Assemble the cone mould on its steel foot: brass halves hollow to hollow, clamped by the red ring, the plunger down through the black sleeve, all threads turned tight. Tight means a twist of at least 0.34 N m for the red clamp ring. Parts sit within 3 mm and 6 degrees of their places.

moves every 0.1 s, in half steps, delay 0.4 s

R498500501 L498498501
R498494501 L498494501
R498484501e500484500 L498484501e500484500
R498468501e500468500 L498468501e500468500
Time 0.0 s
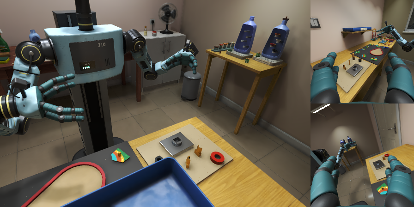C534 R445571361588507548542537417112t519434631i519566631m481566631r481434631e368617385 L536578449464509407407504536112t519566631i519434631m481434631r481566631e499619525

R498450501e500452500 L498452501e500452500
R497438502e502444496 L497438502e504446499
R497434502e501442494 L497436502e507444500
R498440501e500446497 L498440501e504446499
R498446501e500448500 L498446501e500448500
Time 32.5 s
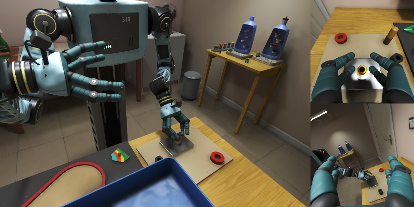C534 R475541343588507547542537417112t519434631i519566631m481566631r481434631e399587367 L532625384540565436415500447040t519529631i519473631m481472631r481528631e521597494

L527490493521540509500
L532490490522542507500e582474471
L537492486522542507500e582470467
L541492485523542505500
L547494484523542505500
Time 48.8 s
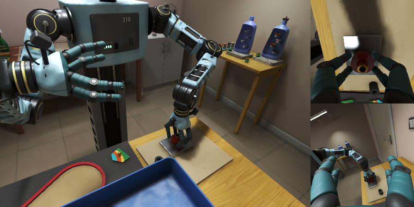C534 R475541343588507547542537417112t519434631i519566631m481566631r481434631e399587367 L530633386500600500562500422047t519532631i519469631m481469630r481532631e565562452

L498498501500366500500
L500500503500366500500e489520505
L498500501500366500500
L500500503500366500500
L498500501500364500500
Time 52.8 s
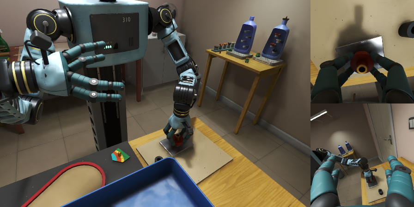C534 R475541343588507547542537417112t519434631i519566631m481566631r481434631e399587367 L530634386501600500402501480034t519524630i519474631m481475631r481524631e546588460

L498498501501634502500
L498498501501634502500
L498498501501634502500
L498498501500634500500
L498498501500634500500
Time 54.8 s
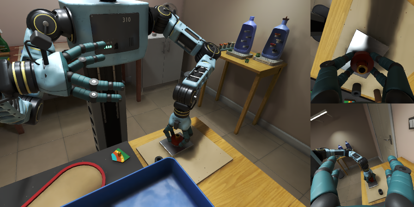C534 R476541343588507547542537417112t519434631i519566631m481566631r481434631e399587367 L530634386500600500582500443034t519524630i519475631m481475631r481524631e564564453

L500498503499628498500i501532486m501531486r501470486
L500498503500600500500i501532486m501531486r501470486
L500498503500566500500t499485496i501525491m501524491r501476491
L500498503500532500500t500495499i500509498m500508498r500492498
Lt500501500i500499500m500499500r500501500
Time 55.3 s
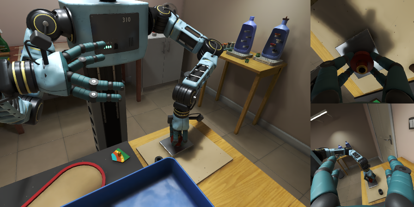C534 R475541343588507547542537417112t519434631i519566631m481566631r481434631e399587367 L530634386500600500497500400034t519524630i519475631m481475631r481524631e566560451

Lt500503500i500497500m500497500r500503500
L501498502t500504500i500496500m500495500r500504500
Lt499505500i500495500m500494500r500506500
Lt499505500
Lt499502500i500498500m500498500r500503500
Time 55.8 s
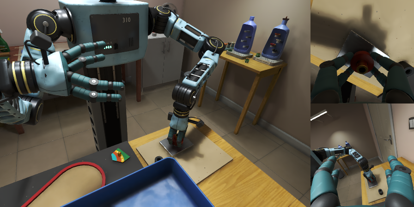C534 R475541343588507547542537417112t519434631i519566631m481566631r481434631e399587367 L530634386500600500460500409038t520526631i519472631m481474631r481526631e566558449

Lr500501500
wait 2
L500498503500456500500
L500498503500412500500
L500500503500378500500
L500500503499368498500
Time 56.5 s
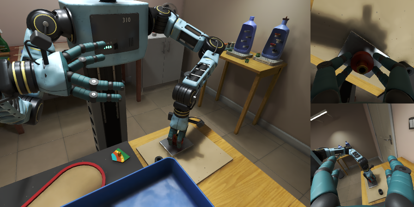C534 R475541343588507547542537417112t519434631i519566631m481566631r481434631e399587367 L530634386500600500460500408048t518532631i519468631m481468631r481532631e566558449

L498500501499366498500
L500500503500364500500
L498500501500366500500
L501498502500366500500e493516507
L498498501500366500500
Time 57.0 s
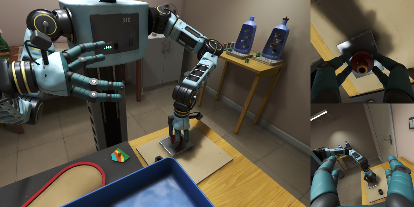C534 R476541343588507547542537417112t519434631i519566631m481566631r481434631e399587367 L530634386500600500527500404048t518532631i519468631m481468631r481532631e566560451

L500498503500364500500
L500500503500364500500
L500500503499366498500
L498500501500366500500
L498498501500366500500
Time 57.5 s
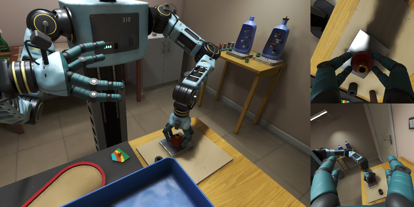C534 R475541343588507547542537417112t519434631i519566631m481566631r481434631e399587367 L530634386500600500595500470048t518532631i519468631m481468631r481532631e564565453

L500498500500366500500
L500500503499366498500e487522506
L500500503499366498500
L500500503500364500500
L501498502500364500500
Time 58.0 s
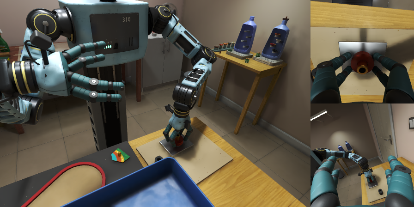C534 R475541343588507547542537417112t519434631i519566631m481566631r481434631e399587367 L530634386500600500577500564048t518532631i519468631m481468631r481532631e562570455

L500500503500364500500
L500500503499366498500
L500500503499366498500
L498500501500366500500e476526507
L498498501500366500500
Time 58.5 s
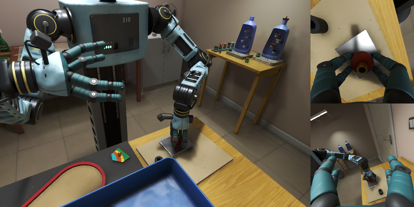C534 R475541343588507547542537417112t519434631i519566631m481566631r481434631e399587367 L530634386500600500488500599048t518532631i519468631m481468631r481532631e558576457

L498498501500366500500
L500498503499366498500
L500500503499366498500
L500500503499366498500
L500500503500366500500e459530505
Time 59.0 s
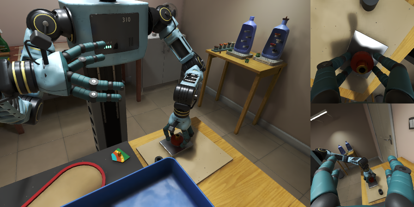C534 R475541343588507547542537417112t519434631i519566631m481566631r481434631e399587367 L530634386500600500410500544048t518532631i519468631m481468631r481532631e553582459

L500500503500366500500
L500500503500366500500
L498500501500372500500t500495500i500505500m500505500r500495500
L500500503502404499500e464518498
L500500503502442499500t500495500i500505500m500505500r500495500
